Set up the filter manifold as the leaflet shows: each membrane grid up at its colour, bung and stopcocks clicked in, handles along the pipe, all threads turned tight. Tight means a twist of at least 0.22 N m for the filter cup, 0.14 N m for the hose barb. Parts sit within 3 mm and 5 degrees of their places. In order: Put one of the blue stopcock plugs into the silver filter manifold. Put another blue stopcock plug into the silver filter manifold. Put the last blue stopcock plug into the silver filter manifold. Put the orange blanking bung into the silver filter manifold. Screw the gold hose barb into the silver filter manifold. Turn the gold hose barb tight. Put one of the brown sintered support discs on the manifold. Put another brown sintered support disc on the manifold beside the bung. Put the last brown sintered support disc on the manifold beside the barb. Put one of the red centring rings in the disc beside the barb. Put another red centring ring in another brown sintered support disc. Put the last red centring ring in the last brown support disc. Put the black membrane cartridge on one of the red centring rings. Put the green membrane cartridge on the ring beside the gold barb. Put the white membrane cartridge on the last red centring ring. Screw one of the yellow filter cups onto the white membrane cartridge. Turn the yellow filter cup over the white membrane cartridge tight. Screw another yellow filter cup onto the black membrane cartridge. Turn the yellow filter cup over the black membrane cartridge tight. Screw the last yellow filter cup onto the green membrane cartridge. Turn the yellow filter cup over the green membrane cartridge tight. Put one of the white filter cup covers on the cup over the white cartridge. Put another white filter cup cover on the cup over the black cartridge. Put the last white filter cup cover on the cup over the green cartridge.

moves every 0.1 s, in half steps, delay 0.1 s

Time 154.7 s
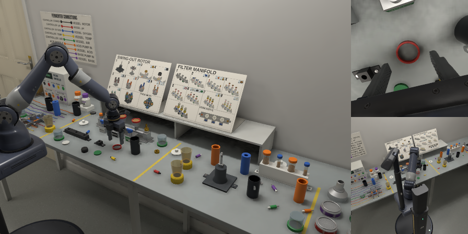C525 R425702602500600501584500446073e372579586

hold
hold
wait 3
R500498502
hold
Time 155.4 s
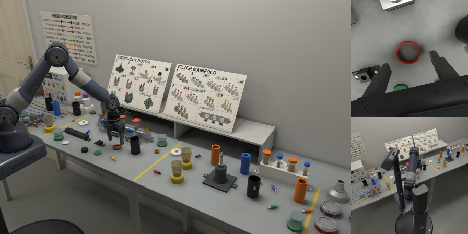C525 R425702602500600501585500447073e372579586

hold
hold
R498508500
R498518502
R499528504
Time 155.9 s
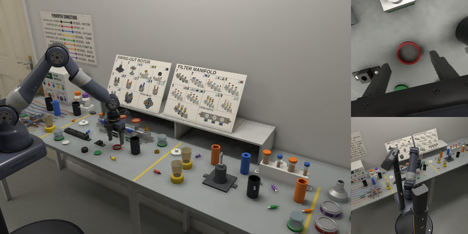C525 R425703602500600501585500447073e372580586

R500534502
R500530500
R500520500
R498508500
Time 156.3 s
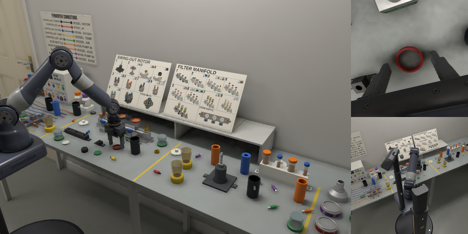C525 R425710603500600501585500447073e376584587

hold
R498498500
R500500500500500500468
hold
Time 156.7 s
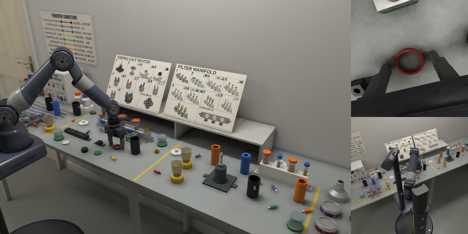C525 R425711603500600501585500447073e376585588

hold
hold
R498498500
hold
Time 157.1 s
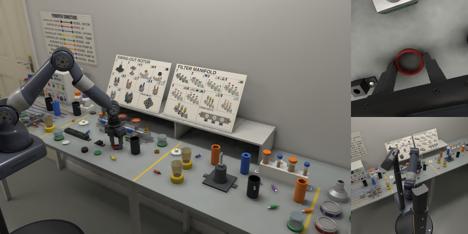C525 R425711603500600501585500447048e376585588

hold
hold
R498486498500500500490
R498468500
R497442503
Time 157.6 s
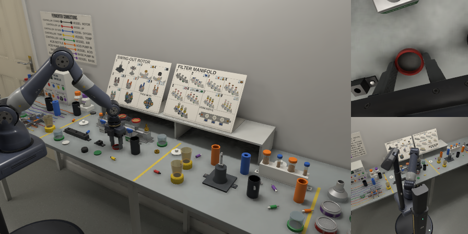C525 R425710603500600501585500447048e376584587

R496422509
R491410523
R486406538
R478414557500500500500
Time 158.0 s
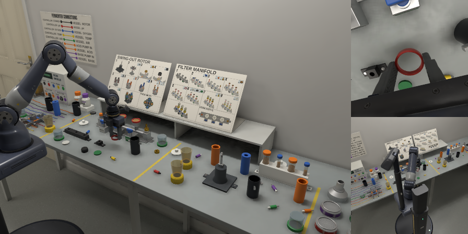C525 R424694606500600501584500446048e367575586

R472430572
R469450585
R466466593
R465484597
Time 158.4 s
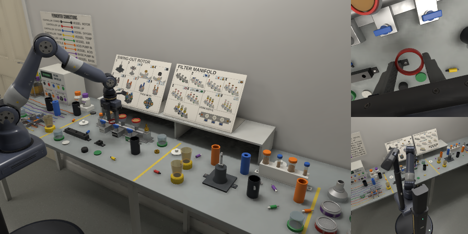C525 R419678621500600500584500446048e358569591

R464494599
R464500603
R462504598
R466506591
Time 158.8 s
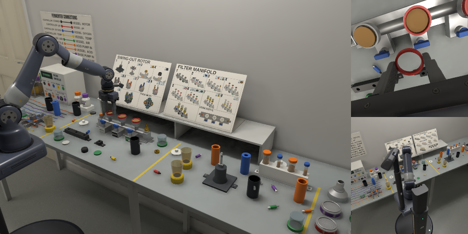C525 R411676644500600500584500446048e354571601

R471508580
R478510557
R487510530
R496506511
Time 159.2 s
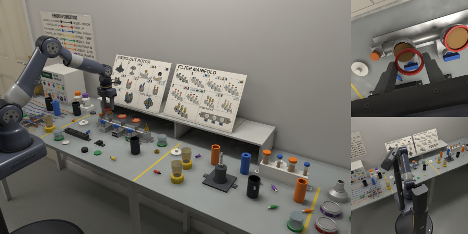C525 R404678661500600500585500447048e353575610

hold
hold
hold
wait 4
R498510498
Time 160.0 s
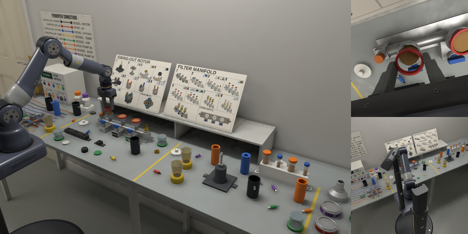C525 R404679663500600501585501447048e353576611

R498520498
R498522498
R500520500
R500518500
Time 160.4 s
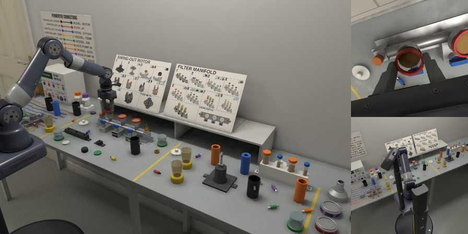C525 R404683663500600501585501447048e354577612

R498514498
R498508498
hold
hold
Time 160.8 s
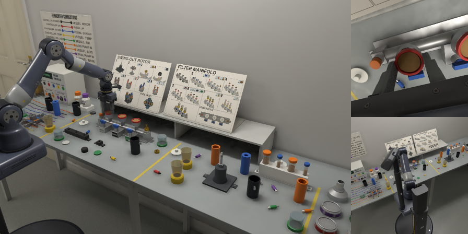C525 R404686663500600501585501447048e355579613

hold
R500500498500500498516
hold
R498498500500500500500
hold
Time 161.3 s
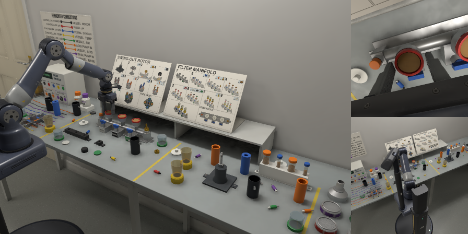C525 R404686663500600501585500447061e355579613

R500498498
hold
hold
hold
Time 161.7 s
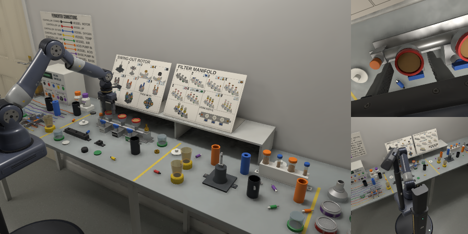C525 R404686663500600501585500447064e355579613

R498486498
R496472501
R481456510500494500500
R462446523500488500500
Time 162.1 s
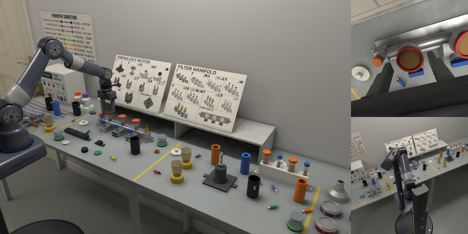C525 R403682663500600501585500447064e354578612

R439454536500482500500
R420470546500476500500
R413484551500472500500
R413490553500472500500
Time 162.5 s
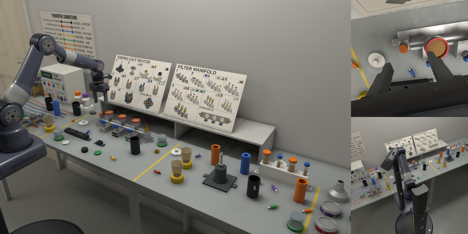C525 R389674673500600501592500461064e345573613

R414496557500472500500
R419498562500470500500
R431498571502470502500
R445500582502470502500
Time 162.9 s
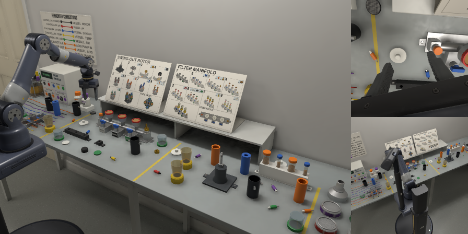C525 R371673687501600500598500483064e337573619

R464508590500470500500
R477518595500472500500
R486540585502476500500
R491562570502480500500
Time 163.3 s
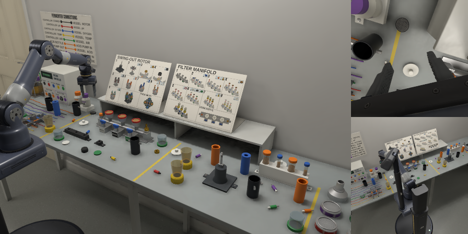C525 R363676707500600500600500504064e334584631

R494576546502488500500
R497574522502494500500
R498558508
R500534502
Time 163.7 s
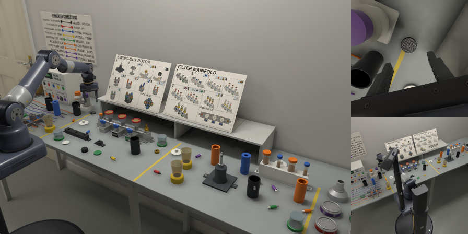C525 R362692716500600500599500513064e336599642

R500516498
R501502496500500500500
R501498496
hold
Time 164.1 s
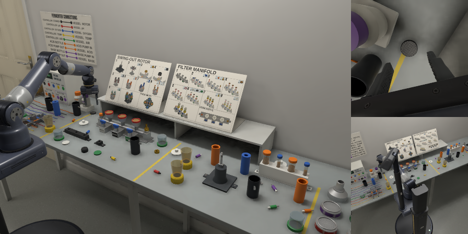C525 R362695716500600500599500513064e336601643

R500500498
R500506498
R500516498
R498534498
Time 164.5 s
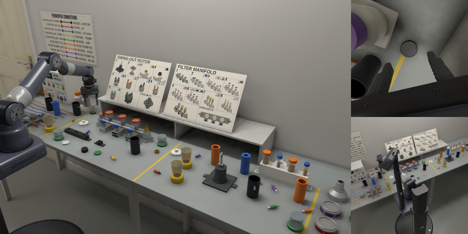C525 R362697716500600500599500513064e336602643

R498546500
R500550500
R500542500
R500528500
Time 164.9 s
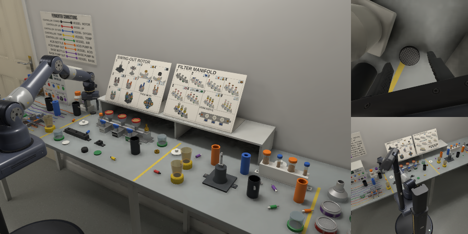C525 R362707717500600500599500513064e337607646

R500518498
R500508498
hold
hold
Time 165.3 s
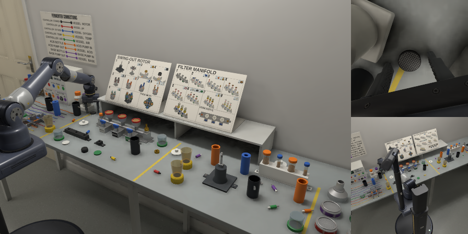C525 R362710717500600500599500513064e337610647

R500498498500500500467
hold
hold
hold
hold
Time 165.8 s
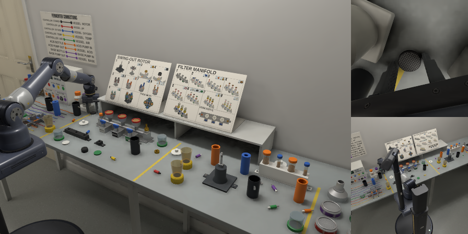C525 R362710717500600500599500513042e337610647

hold
hold
hold
R500484498502500500490
R500466498
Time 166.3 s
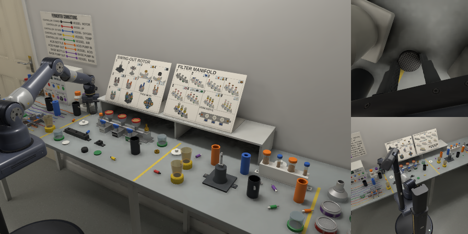C525 R362710717500600500599500513039e337610647

R501440494500500500500
R502420490
R503402484500502500500
R507398475500506500500
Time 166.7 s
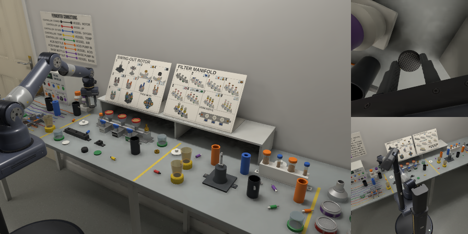C525 R362696716500600501599500513038e336602644

R516404456500510500500
R522420437498514500500
R529448414498518500500
R536476401500520502500
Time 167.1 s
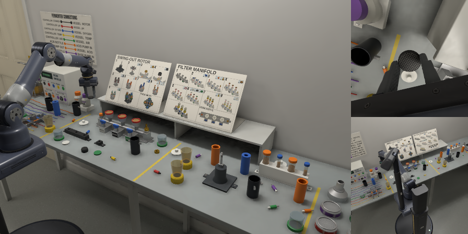C525 R366677705500600501600500504038e335587634

R548492402500522502500
R557498406500524500500
R566500412500524500500
R575498420498524500500
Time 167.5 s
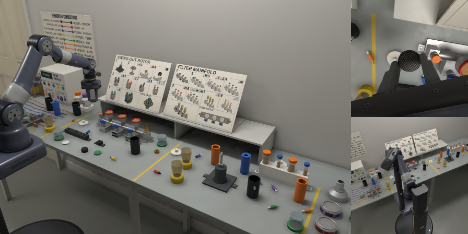C525 R377675684500600501599501487038e339575621

R583498428498522500500
R588498435500522498500
R591500438500522498500
R590500442498522500500
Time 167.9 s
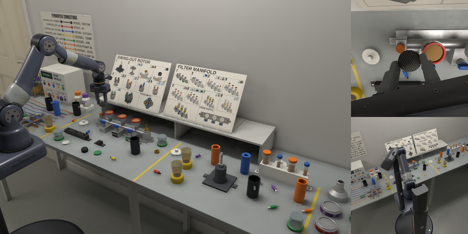C525 R395675669500600501595500469038e347573613

R593502440498522500500
R590502442500522500500
R583504446500520500500
R574506452500518498500
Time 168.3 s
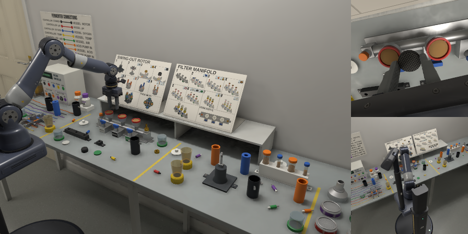C525 R416676656499600501589501454038e357577608

R552510466500514498500
R529510478
R510506490500502500500
hold
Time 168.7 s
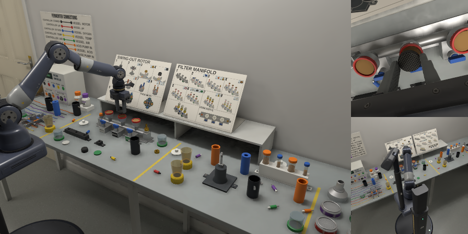C525 R426678649500600501585501447038e364581605

hold
hold
hold
R498498500
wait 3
R498508498
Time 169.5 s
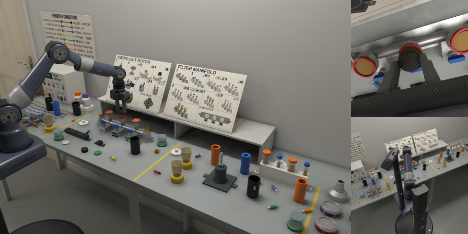C525 R426678649500600501584501447038e364581605

R499516496500500498500
R501518496
R501516496
R498516498
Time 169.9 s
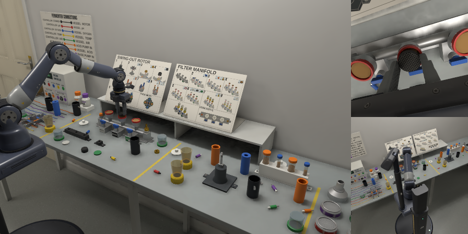C525 R426682649500600501584500447038e365582606

R498512498
R498506498
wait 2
R498500500
R498498500500500500515
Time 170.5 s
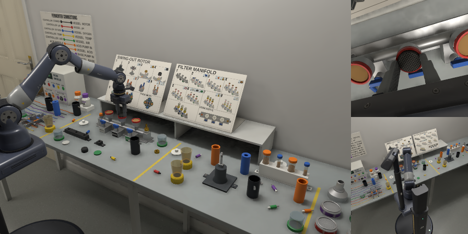C525 R426684649501600501584500446038e365583606

hold
hold
hold
hold
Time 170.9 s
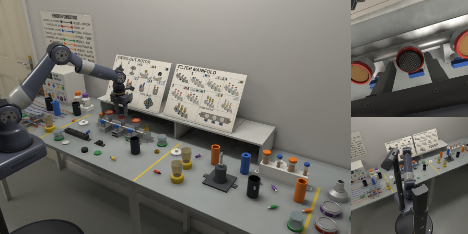C525 R426684649500600501584500446053e365583606

hold
R498484498
R498472491500502500500
R487464466500506500500
R474466439500510500509
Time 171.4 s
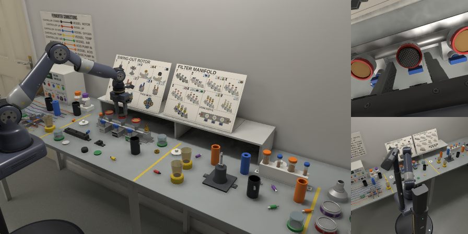C525 R425680647500600501584500446053e364581605

R465472417500514500500
R459484405500516500500
R456490401500516500500
R456496399500516500500
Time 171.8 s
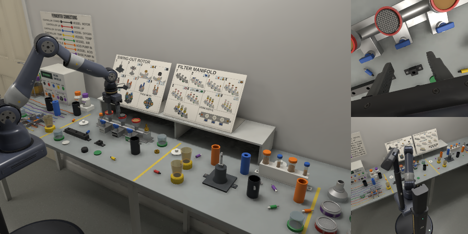C525 R418675629501600501577500437062e357570595

R458502399500516502500
R458508401498516502500
R459522407498516500500
R460538410500516500500
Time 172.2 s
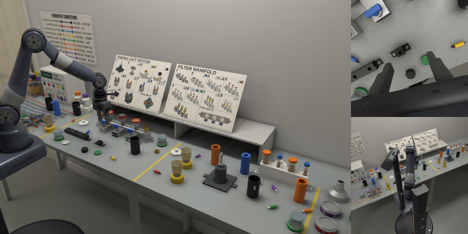C525 R408677607501600501569500428062e350562584

R466556421500514502500
R473572437498510500500
R482580459498506500500
R489580475500504500500
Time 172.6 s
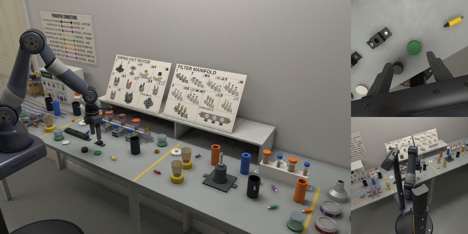C525 R401691591501600501562500422062e352562578

R494560489
R497536495
R498516500
hold
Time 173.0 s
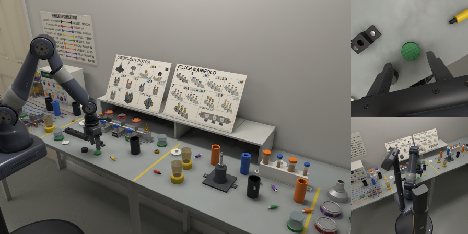C525 R401702589501600501561500421062e361568579

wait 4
R500500500
hold
hold
R500498500
hold
R500500498
R502508498
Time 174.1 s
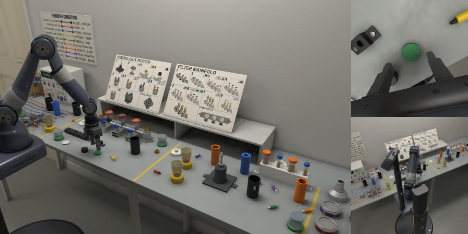C525 R401702589501600501561500421062e362569579

R502516498
R504526499
R505532497
R502528498
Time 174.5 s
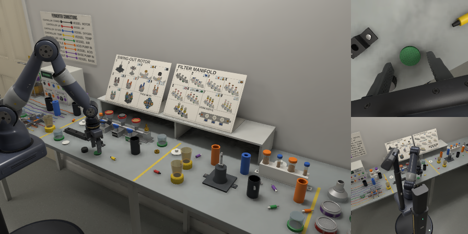C525 R402707589501600501561500421062e365571580

R500518498500500500500
R500508500
hold
hold
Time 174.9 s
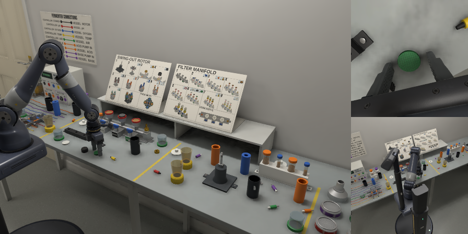C525 R402711589501600501561500421062e368574581

R498500500500500500468
hold
hold
hold
hold
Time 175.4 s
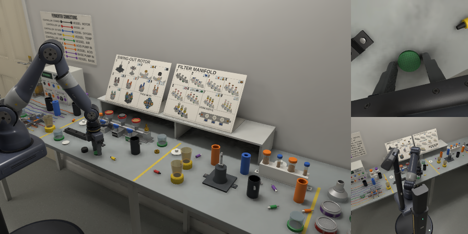C525 R402711589501600501561500421043e368575581

hold
hold
hold
R498486500
R500470500
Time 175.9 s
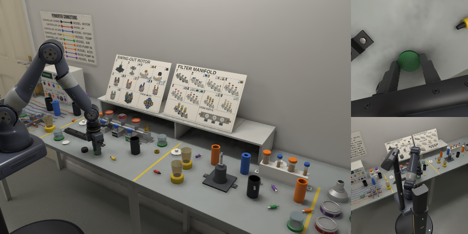C525 R402710589500600501561500421038e368575581

R500448502
R499428506
R497412514500498500500
R495404523500496500500
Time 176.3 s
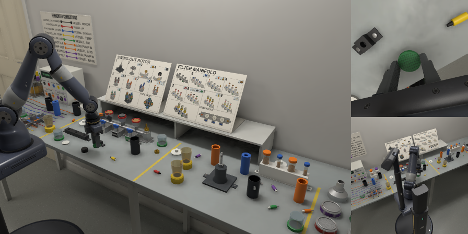C525 R402697590501600501561500421038e360568579

R494406540500496500500
R492414556500494502500
R491430572500492502500
R488446583500490500500
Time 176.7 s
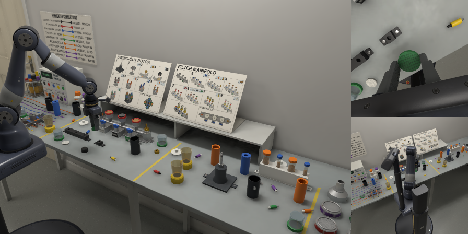C525 R400677600501600500565500424038e345559579

R487464591500488500500
R485480597502488500500
R486492601502488500500
R486498601502486500500
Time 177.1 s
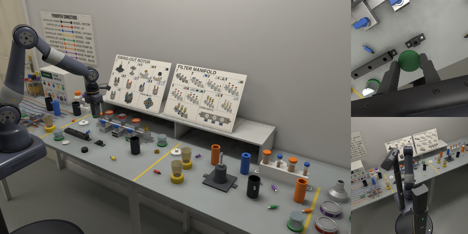C525 R397670621501600500571500429038e340559585

R486502601502486500500
R484504601500488500500
R486506593500490500500
R489508579502490500500
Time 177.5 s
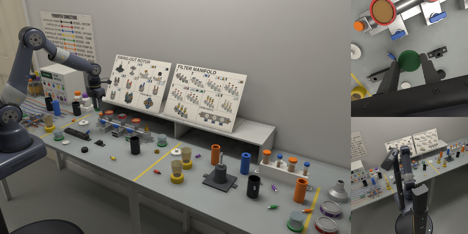C525 R394671644500600500577499437038e342563596

R492510556502492500500
R496510530
R497506512
hold
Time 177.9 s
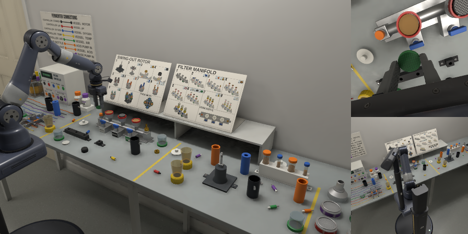C525 R393673655500600500580500440038e344567603

hold
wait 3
R501498496
hold
hold
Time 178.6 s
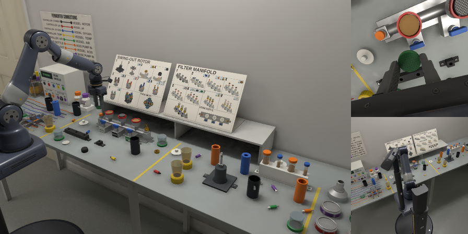C525 R393673655500600501580500440038e344567604

hold
B500497500
B500489500
B500476500
B499464500
